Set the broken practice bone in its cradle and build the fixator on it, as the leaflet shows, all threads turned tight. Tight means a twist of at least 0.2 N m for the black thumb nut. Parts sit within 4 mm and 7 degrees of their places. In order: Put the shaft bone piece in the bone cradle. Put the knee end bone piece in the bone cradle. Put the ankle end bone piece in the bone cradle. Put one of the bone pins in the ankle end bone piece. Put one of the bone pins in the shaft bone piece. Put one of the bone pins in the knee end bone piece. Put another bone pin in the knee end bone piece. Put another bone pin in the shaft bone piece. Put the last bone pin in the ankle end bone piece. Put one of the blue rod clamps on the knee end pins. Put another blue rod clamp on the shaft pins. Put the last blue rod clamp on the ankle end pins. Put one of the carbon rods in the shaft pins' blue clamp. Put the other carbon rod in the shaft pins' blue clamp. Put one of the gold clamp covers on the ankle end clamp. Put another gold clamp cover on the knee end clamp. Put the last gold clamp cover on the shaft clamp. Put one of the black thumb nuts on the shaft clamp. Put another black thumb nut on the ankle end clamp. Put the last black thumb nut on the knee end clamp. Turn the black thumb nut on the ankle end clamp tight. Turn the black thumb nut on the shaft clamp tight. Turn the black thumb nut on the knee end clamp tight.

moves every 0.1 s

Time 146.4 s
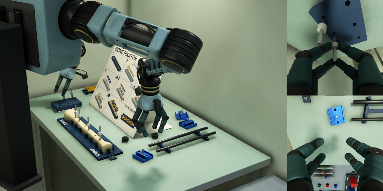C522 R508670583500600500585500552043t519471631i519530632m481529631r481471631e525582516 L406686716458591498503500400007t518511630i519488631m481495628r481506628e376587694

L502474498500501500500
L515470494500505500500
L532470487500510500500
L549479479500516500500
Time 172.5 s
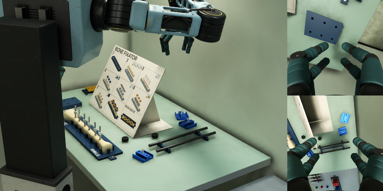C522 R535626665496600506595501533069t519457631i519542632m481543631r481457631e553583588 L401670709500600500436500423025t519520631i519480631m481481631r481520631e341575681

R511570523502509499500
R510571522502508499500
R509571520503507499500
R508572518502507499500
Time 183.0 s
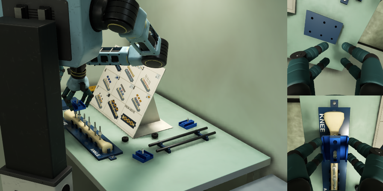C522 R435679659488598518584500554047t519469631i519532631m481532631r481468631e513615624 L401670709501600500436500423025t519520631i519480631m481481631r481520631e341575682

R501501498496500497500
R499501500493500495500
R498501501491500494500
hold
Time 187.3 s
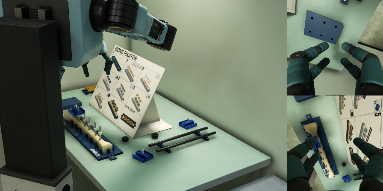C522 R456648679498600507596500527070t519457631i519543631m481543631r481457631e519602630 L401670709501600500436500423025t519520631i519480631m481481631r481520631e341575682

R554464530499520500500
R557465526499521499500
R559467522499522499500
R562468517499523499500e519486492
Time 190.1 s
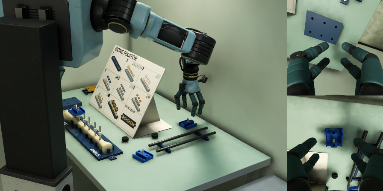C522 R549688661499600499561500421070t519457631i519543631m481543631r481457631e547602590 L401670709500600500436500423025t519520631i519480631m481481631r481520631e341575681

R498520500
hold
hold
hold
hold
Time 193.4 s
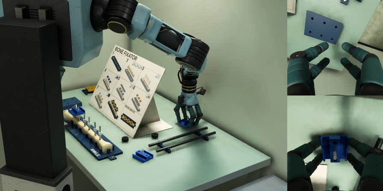C522 R548698662500600500561500421046t518468630i519531631m481531631r481469631e542608594 L401670709500600500436500423025t519520631i519480631m481481631r481520631e341575681

R499455499t500508499i500485497m500485497r500516497
R499445499i500487497r500515497
R499438499t500508499m500486497
R499434499t500508499r500515497
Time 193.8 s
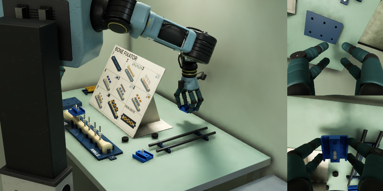C522 R548680662500600500561500421047t518468631i519531631m481531631r481468631e547601590 L401670709500600500436500423025t519520631i519480631m481481631r481520631e341575681

R499433499
R500433499
R500433499
R500433499
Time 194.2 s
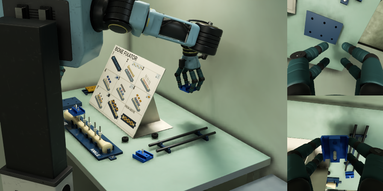C522 R548658662500600500561500421047t518468631i519531631m481531631r481468631e551593586 L401670709500600500436500423025t519520631i519480631m481481631r481520631e341575681

R498433499500501500500
R493432499500503500500
R486433498500506501500
R473437496499511501500
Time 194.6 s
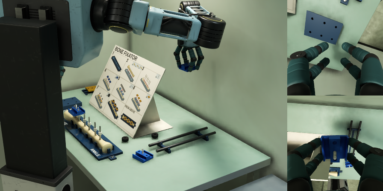C522 R546636662500600501558500418047t518468631i519531631m481531631r481468631e553586585 L401670709500600500436500423025t519520631i519480631m481481631r481520631e341575681

R462442494499517501500
R451449493499521500500
R444457492499525500500
R437467491500527501500e497493522
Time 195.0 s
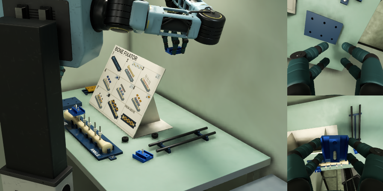C522 R530620660501600500536500407047t518468631i519531631m481531631r481468631e553584588 L401670709500600500436500423025t519520631i519480631m481481631r481520631e341575681

R433478491500529501500e497490524
R431490490500530501500e495491527
R430500490499531501500e492496532
R430511490499531501500e490498534
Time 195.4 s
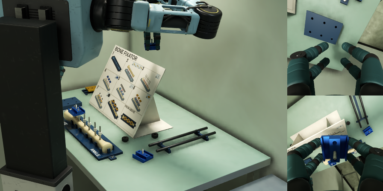C522 R508617657501600501503501400047t518468631i519531631m481531631r481468631e552581596 L401670709500600500436500423025t519520631i519480631m481481631r481520631e341575682

R431519490499531501500e487504536
R433526490500529501500e483510537
R436531490500528501500e480516537
R438536491500527501500
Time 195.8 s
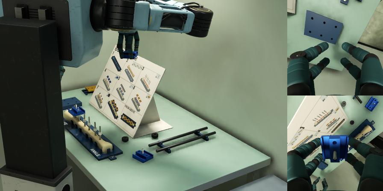C522 R486625654501600500470500405047t518468631i519531631m481531631r481468631e547583608 L401670709500600500436500423025t519520631i519480631m481481631r481520631e341575682

R441540491500526501500
R443544491500525501500
R446546491500524501500
R448549491501523501500
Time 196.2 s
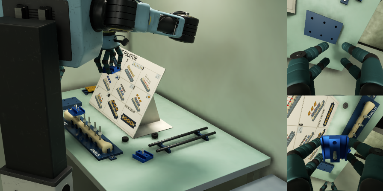C522 R467640652501600499444500417047t518468631i519531631m481531631r481468631e537592619 L401670709500600500436500423025t519520631i519480631m481481631r481520631e341575681

R450551492501522501500
R453553492501521501500
R455554492501520501500
R458554493501518501500
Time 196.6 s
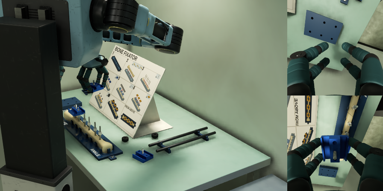C522 R452658650501600500426500433047t518468631i519531631m481531631r481468631e525603625 L401670709501600500436500423025t519520631i519480631m481481631r481520631e341575681

R461552493501517501500
R467545494500514501500
R474536494501512501500
R484523496
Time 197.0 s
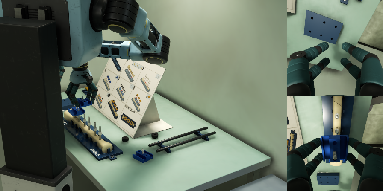C522 R441672649501600500416500446047t518468631i519531631m481531631r481468631e514612626 L400670709501600500436500423025t519520631i519480631m481481631r481520631e341575681

hold
hold
hold
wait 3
R501500498
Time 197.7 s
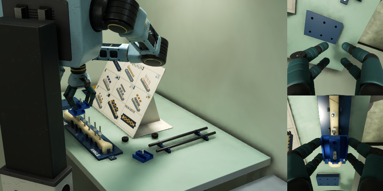C522 R440674649500600500415500447047t518468631i519531631m481531631r481468631e512614625 L401670709501600500436500423025t519520631i519480631m481481631r481520631e341575682

R501500497
hold
hold
hold
R504500494501499501500
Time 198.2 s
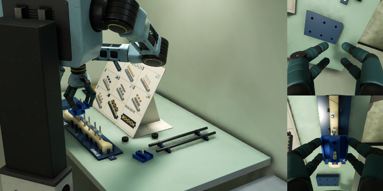C522 R440674648500600500415500447047t518468631i519531631m481531631r481468631e513614625 L401670709501600500436500423025t519520631i519480631m481481631r481520631e341575682

R508502489503498502500
R512503484504497503500
R513503482505497504500
R513503482505497504500
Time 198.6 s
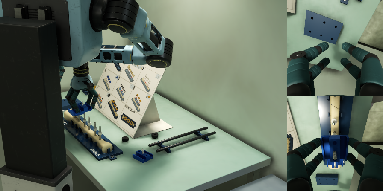C522 R443675645497600504416500445047t518468631i519531631m481531631r481468631e518614621 L401670709501600500436500423025t519520631i519480631m481481631r481520631e341575682

R512503483504498504500m500485496r500516496
R509503486503498502500
R507503490502499502500
R504503494502499501500
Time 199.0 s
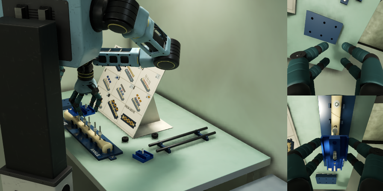C522 R446676640494599508418500443047t518468631i519531631m481531631r481468631e523614617 L401670709501600500436500423025t519520631i519480631m481481631r481520631e341575681

R502504496502499501500
R501504497502500501500i500485497m500484496r500517496
R501504498
R501503499
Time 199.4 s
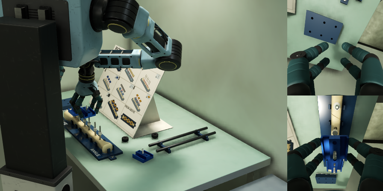C522 R447678639492599510418500443047t518468631i519531631m481531631r481468631e524615615 L401670709501600500436500423025t519520631i519480631m481481631r481520631e341575682

R501503499
hold
R501501498
R500501499498500499500
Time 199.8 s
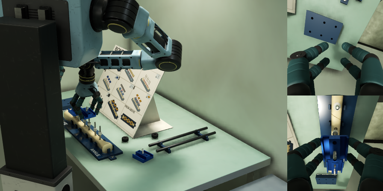C522 R447679639492599510418500443047t518468631i519531631m481531631r481468631e524615615 L401670709501600500436500423025t519520631i519480631m481481631r481520631e341575682

R500501499496500497500
R499501500493500495500
R499501501492499494500
R499501501493499495500
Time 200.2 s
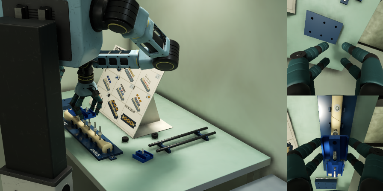C522 R447680640497600504418500443047t518468631i519531631m481531631r481468631e522615618 L401670709501600500436500423025t519520631i519480631m481481631r481520631e341575682

hold
R500500499499500499500
hold
hold
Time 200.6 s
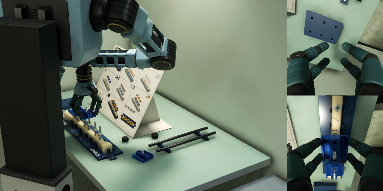C522 R446680640499600500418500443047t518468631i519531631m481531631r481468631e520615619 L401670709501600500436500423025t519520631i519480631m481481631r481520631e341575682

hold
R500502498
R500505498500501500500
R500508498500502500500
